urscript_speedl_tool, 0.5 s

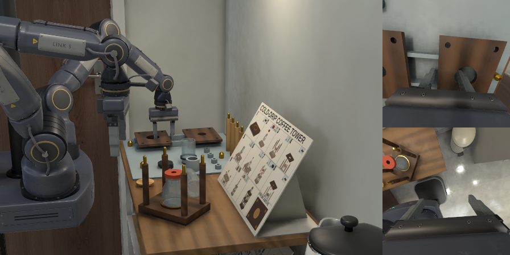R -178 418 1287, 0 100 0, -1 0 -100, 110. L -114 675 2146, 0 100 0, -98 0 -19, 55. Base. Camera 712, 0 28 96, 100 1 0

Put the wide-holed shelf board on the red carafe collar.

speedl(in_tool([0.000, 0.000, 0.000, 0.00, 0.00, 0.00]), a=5) # right
rq_move(0) # right
speedl(in_tool([-0.001, 0.000, 0.001, 0.00, 0.00, 0.00]), a=5) # left
rq_move(188) # left
set_base([0.000, 0.000, 0.000])
